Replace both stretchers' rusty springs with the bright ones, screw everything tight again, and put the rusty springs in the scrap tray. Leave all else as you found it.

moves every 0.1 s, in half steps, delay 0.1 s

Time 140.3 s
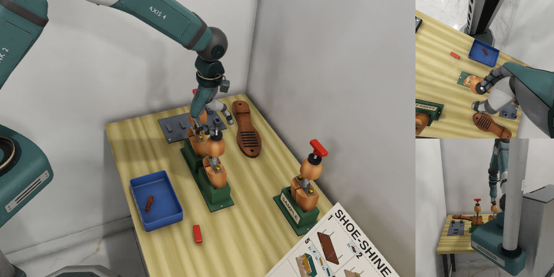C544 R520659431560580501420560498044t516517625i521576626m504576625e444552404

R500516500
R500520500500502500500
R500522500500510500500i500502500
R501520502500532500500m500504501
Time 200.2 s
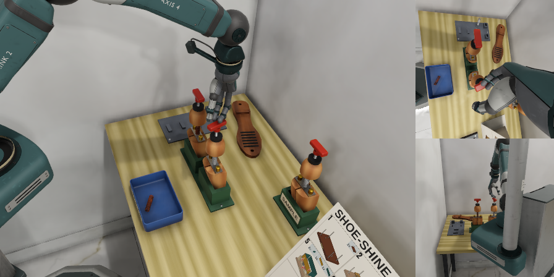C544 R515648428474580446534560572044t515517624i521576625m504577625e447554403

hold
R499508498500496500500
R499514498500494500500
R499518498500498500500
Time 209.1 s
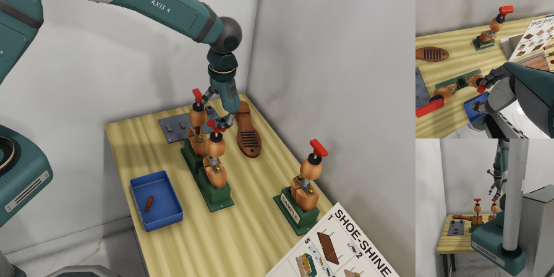C544 R514649436454580538562560449050t515517624i522582626m503583627e444550399

Ri499495499m501496499
R500498500i498491499m501491498
Ri499492499m501490499
Ri499495500
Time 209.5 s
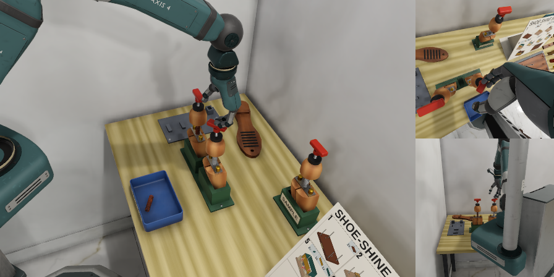C544 R514648436454580538562560449050t515517624i522581625m503583626e444550399

R500502500500498500500
R502502499502482492500
R503502501504460483500
R503502501505434471500
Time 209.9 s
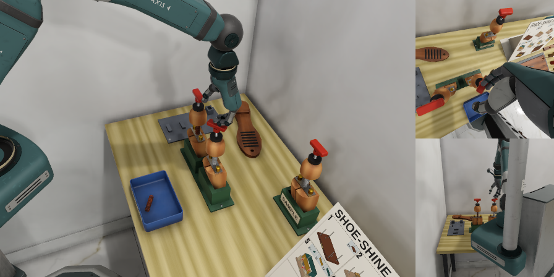C544 R515648435453581536565559453044t515517624i521576625m504576626e443550399

R503504501502414461500
R501502502496404453500
R498502501489402448500
R496502500482404445500
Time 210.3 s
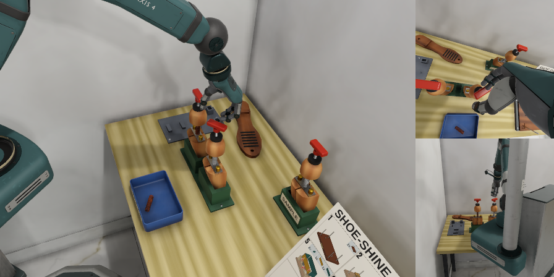C544 R516649435463592511593537502044t515517624i521576625m504576626e437545397

R494504499474406443500
R494508499467410440500
R493514500464416438500
R493522497466432446500
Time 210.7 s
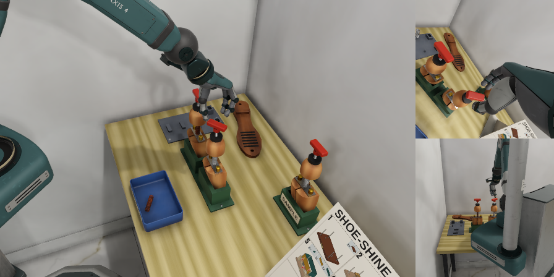C544 R516650433507598482578506562044t515517624i521576625m504576626e429540395

R494532499470450455500
R497538499481472474500
R500538500494490490500
R502524499
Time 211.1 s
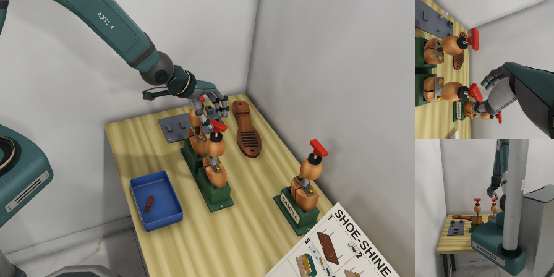C544 R517656432546584473550500587044t515517624i521576625m504576626e430541397

R500508500
hold
hold
Rt501505500i500494500m500494500
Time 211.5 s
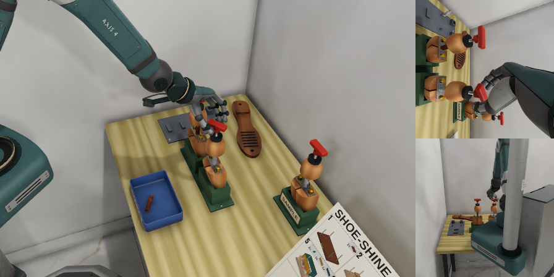C544 R517659432547584473549500587044t515517624i521576625m504576626e432542398

Rt501511500i500488500m500487500
Ri500488500m500487500
Rt500511500i500494500m500494500
Rt500503500i500495500m500495500
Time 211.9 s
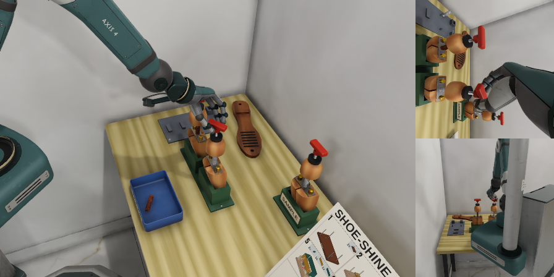C544 R517659432547584473550500587026t515525624i521566626m504566626e432542398

Rt500503500
Rt500499500i500499500m500499500
Rt501512496i500492497m501496497
R502500499501502502500t502523491i499486494m501493496
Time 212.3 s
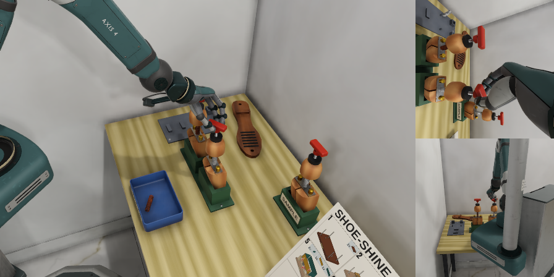C544 R517659433547584473550500587019t515529624i521563626m504562626e432542398

R502500499506510510500t502524491i499485494m501492496
R504498500513522520500i499485495m500492497
R506496499519530526500t503524491i500484494m500491497
R506498499521536527500
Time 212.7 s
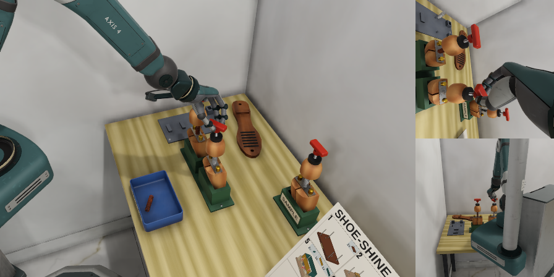C544 R517659432536590474559500581015t515532624i520561625m504561625e432542398

R506498499523538526500t503523492i500486495m500492498
R503498498524540523500t504521493i499488496m500493498
R503500498524540520500t504519494i499490497
R504500495525542517500t505517495i499492497m500494498
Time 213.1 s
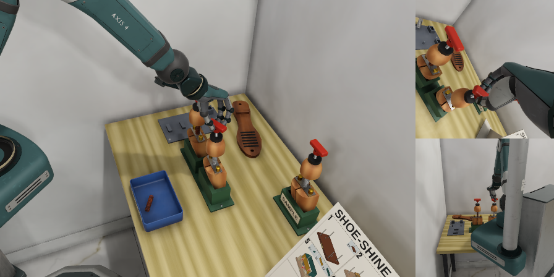C544 R517659433513598484579500561015t513531624i521559625m504562625e434543397

R503500493526542515500t506515496i500494498m500495499
R501502494527542514500t507513496i500496498
R501502494528542511500i500497499
R500502493529542508500t509513497
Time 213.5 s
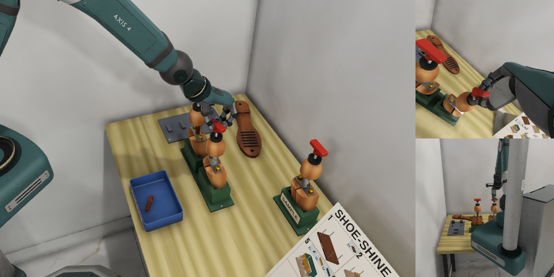C544 R518659433500600502594499534017t511530624i521559625m504564626e434543396

R500502493529542508500t509515496i499496499m500491497
R499502491529542505500t510518495i499494498m500489496
R499504491528538504500t511518495
R497504492524532501500i500495498m500491497
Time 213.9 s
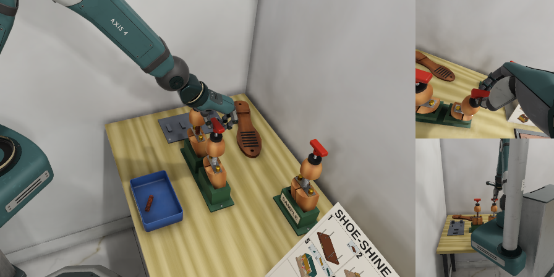C544 R518658432499597523600499505017t510530624i521559625m504566626e434543395

R499504494515518502500t513518495
hold
R501504497501502502500t515519494i499494498m500488496
hold
Rt512515496i499495498m500490497
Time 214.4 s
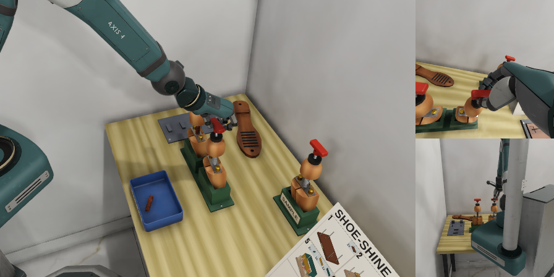C544 R518658432502595531600500495017t509531624i521559625m505567626e434543395

Rt504505499i500498499m499497499
Rt500499500i501501500m500501500
Rt500496500i501503500m500503500
Rt501495500i500505500m500505500
Rt504485500i500518500m499513499
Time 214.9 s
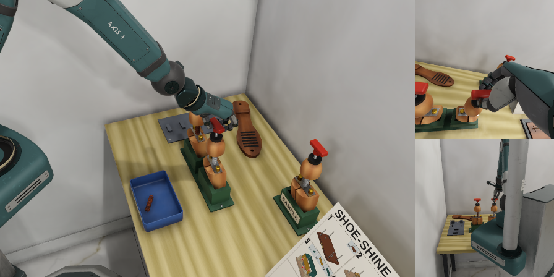C544 R518659432502595532600500494023t509528624i522561625m505570627e434543395

Rt505487500m499513498
Rt504491501i500511501m499506499
Rt503498501m500498500
hold
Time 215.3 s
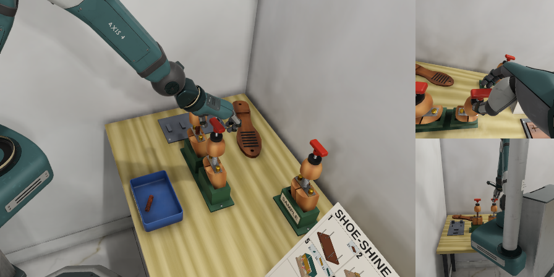C544 R518659432502595532600500494049t513515624i521577625m504582625e434543395

Rt501501500
hold
R500496500
R500480500
R498464501i500501500
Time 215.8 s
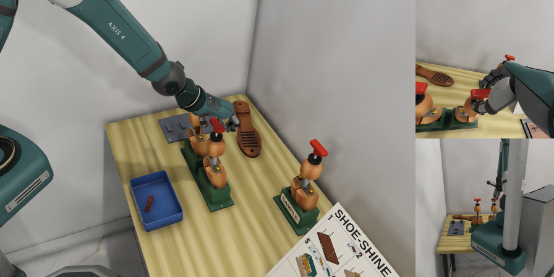C544 R518659432502595532600500494047t515516624i521577626m504578626e434543395

R495460510502500499500
R489466524504500500500
R481478545509500499500
R471490567513498499500
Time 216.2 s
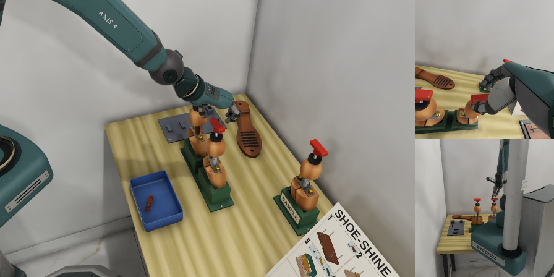C544 R517651434502594533600500494047t515516624i521578626m504578626e429540394

R463498589518496498500
R458502599521496499500
R461504593519496500500
R467506575517498501500
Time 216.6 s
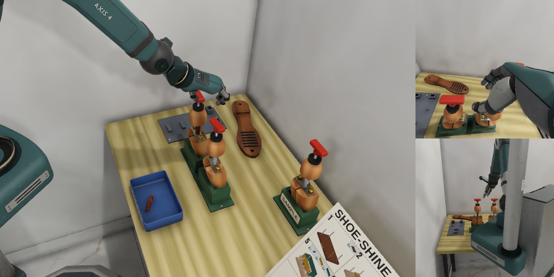C544 R510650452502590544600499496047t515516624i521578626m504578626e427540398

R478518552513498501500
R486534530
R493540516
R499536506
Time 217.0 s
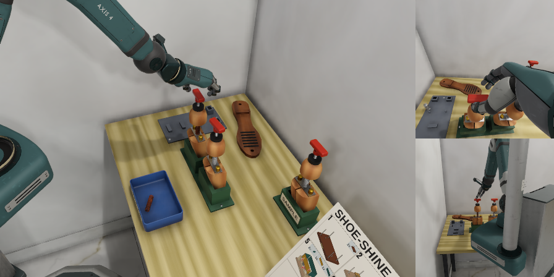C544 R505653463501586552600500498047t515516624i521578626m504578626e429542403

R500522500502500499500
hold
hold
hold
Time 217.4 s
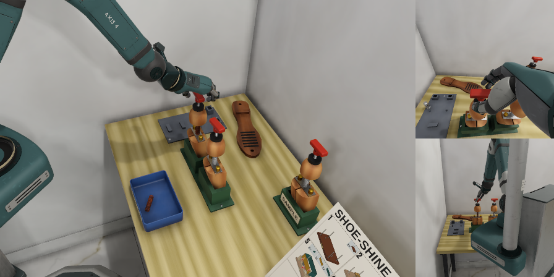C544 R504659464501585552600500498047t515516624i521578626m504578626e432544406

Rt501512500i500487500m500488500
hold
Rt500512500i500486500m500487500
hold
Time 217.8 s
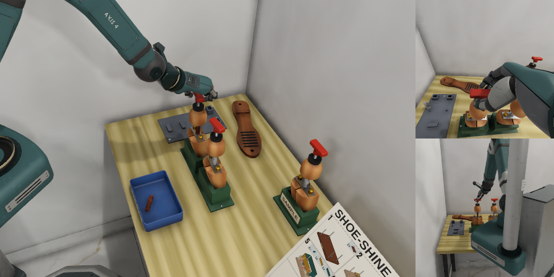C544 R504659464501585552600500498027t515526625i521567626m504568626e432544405

Rt500499499i500498499m500498499
Rt501513496i499491497m500495497
Rt503527490i499483493m500490495
Rt504536484i499478490m500487494
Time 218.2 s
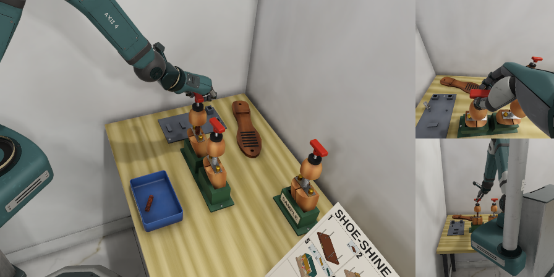C544 R504659464501585552600500498019t515529624i521560625m504566625e432544405

R500498500494496501500m501486494
R499498503483486499500t505534484i497478490m501485494
R500496504475476497500t505533485i493480491
R502496503472472496500t504531487i494481492m500486495
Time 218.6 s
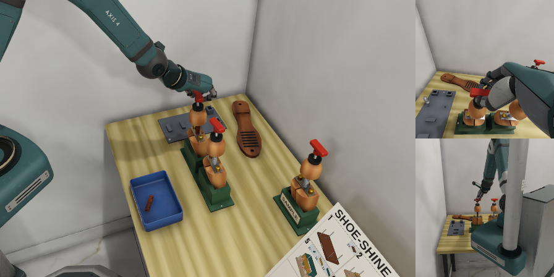C544 R504659464498589545600500505016t515531623i523559624m504565625e432544406

R502500503472470496500t505528488i499481492m500488495
R499500503472468496500t505526490i500484494m500491497
R499502503472468494500t503523492i501486495m501493498
R499502503474468493500t501520493i500488496m501495498
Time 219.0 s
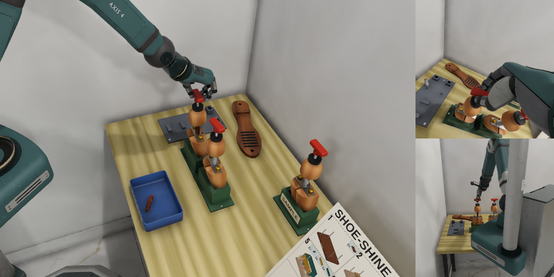C544 R504658465493597524596500528015t517530624i520559624m504562625e431544406

R499502503476466492500t500518494i500489496m501496498
R499502503478466490500t499516495i500490497m500497499
R499502503478466488500t498515496i500491497m500498499
R498504504478464488500t497516495i500488496
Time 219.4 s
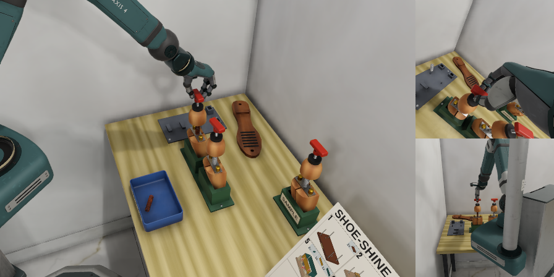C544 R504658465497600506586499551015t519531624i521560625m504561625e431545407

R495504503480464487500
R495504503481466484500
R495506503482466483500t494516495i500486495m500497499
R494506501482466483500t492517494i500485495
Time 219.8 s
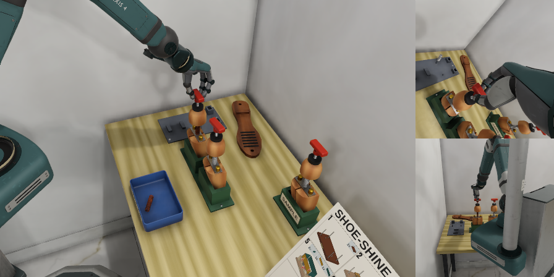C544 R504658465509599493571499571014t522531624i521561625m504559624e431545408

R492506503481464481500t491518494i500484494
R492508503483464480500t490517494i500485495m500498499
R491508501485466476500t489517494
R491508501487468475500t489516494m500499499
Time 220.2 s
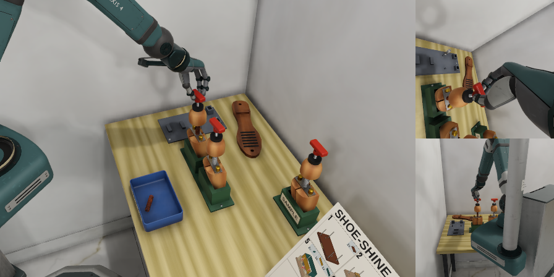C544 R504658465527595485551499586014t522532624i521562625m504558623e430544408

R493508500487470475500
R494508499488472477500
R496506498491480482500t498517494m500494497
hold
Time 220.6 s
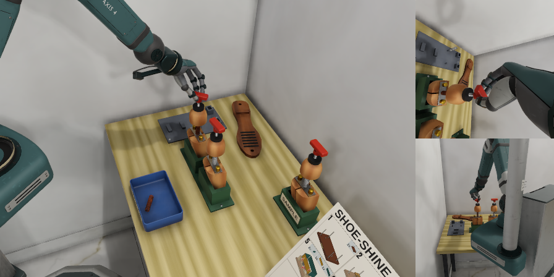C544 R503659465546587485532500595015t513530624i522559625m504561624e429544409

Rt500519494
hold
hold
Rt500510497i499494498m500497499
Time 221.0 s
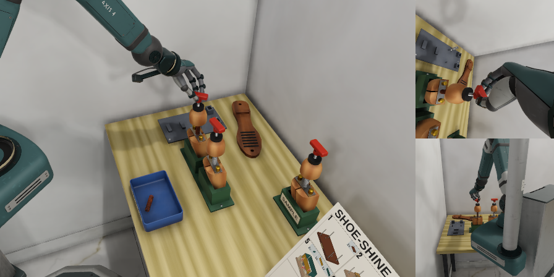C544 R503659465548586485530500596015t513530624i522559625m504561624e429544409

Rt500501500i500501500m500500501
Rt500498500i500502500m500502500
R502502499500500500500t500496500i500504500m500504500
R502502499t501490500i500512500m500511500
Rt502488500i500516500m500514501
Rt502492500i500512500m500510501
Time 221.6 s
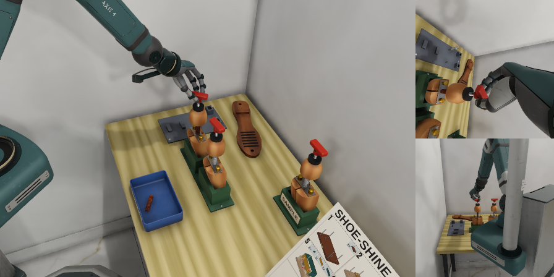C544 R503659465548586485529500596025t513525624i522565625m504566624e429544409

Ri499505500
hold
hold
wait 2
R500488500
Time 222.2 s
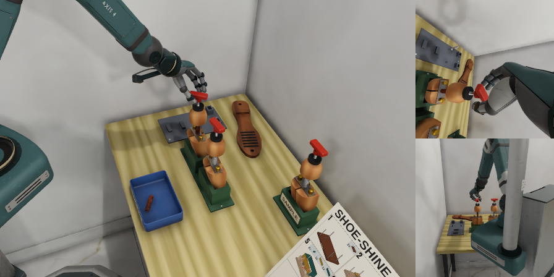C544 R503659465548586485530500596044t515517624i521576625m504576625e429544409

R500470500
R499460498505512511500
R496462498512530530500
R497468499518550548500
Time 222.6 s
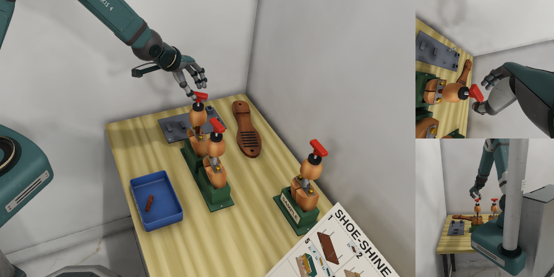C544 R503654465545588485533500595044t515517624i521576625m504576625e426542406

R497476499523570559500
R498480501522582562500
R498482501518586562500
R501484502513590558500
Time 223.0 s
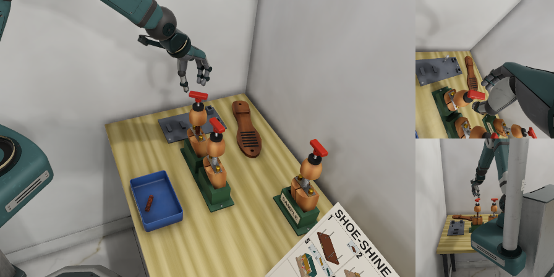C544 R500649465499599488572509569044t515517624i521576625m504576625e426542405

R504486502508594554500
R506488501503596550500
R507490503498598546500
R508496502492594540500
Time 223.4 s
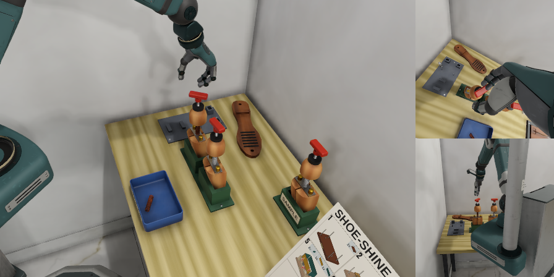C544 R499645466458590510591540512044t515517624i521576625m504576625e432545408

R510502501488586533500
R507512500489566524500
R504526500493536511500
R500528500498514504500
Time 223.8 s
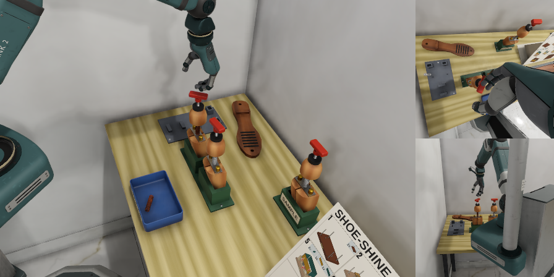C544 R501645468451580534568560457044t515517624i521576625m504576625e438551412

R500514500
hold
R500500500500500500500
hold
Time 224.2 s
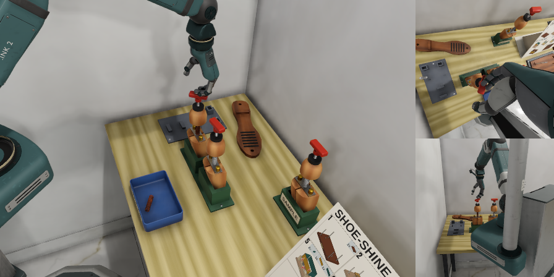C544 R501649468452580536564560452044t515517624i521576625m504576625e440552413

hold
R500510500
R500518500500498500500
R500520500500492500500
R497516499500482500500i500501501
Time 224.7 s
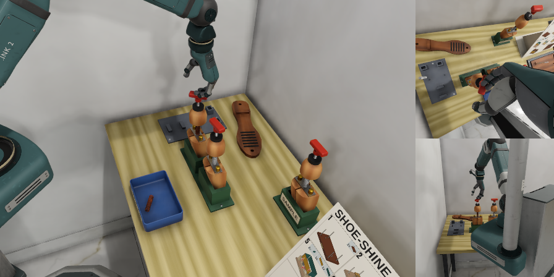C544 R501651468452580536564560452043t515517624i521575625m504574625e440553413

R494514499500456500500i500503501m501504501
R493512497498428501500i500505502m501506502
R494512494498404501500i501507501m501508502
R494512494498388501500i501508501m501509502
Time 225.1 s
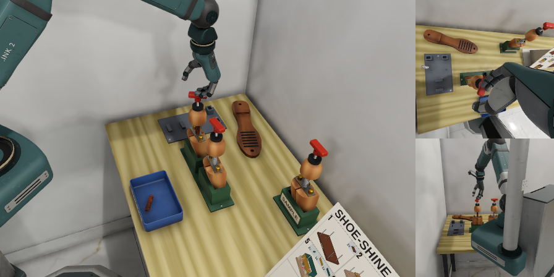C544 R500651466443580520576560474039t515517624i521571625m504571624e441554414

R495512492498382501500i500510501m500510502
R496512490498380501500i500510502m500511503
R499512491497380502500i500511502m500512503
R501512490497380502500i500512502m500512503
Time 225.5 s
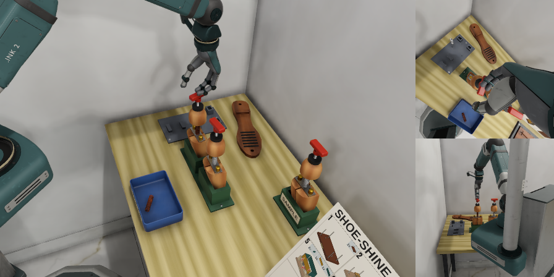C544 R500651463448581471570559540040t515517624i521572625m504572624e443556416

R505514492497380502500i500512501m500512502
R505516492497380502500i500512501m500512502
R507516493497380502500i500513501m500513502
R508516495497380502500
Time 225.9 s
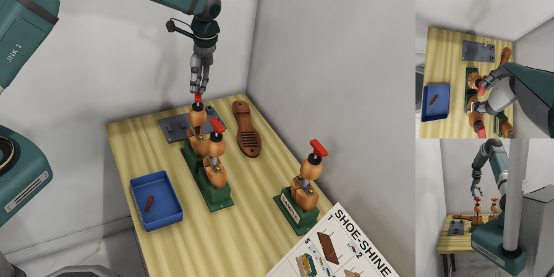C544 R503651460490581442515559579041t515517624i521573625m504574625e443557418

R511516498497380502500i500514500m500513502
R510516501497380502500m500514502
R509516504497382502500i501514500
R509518504497380502500i500514501
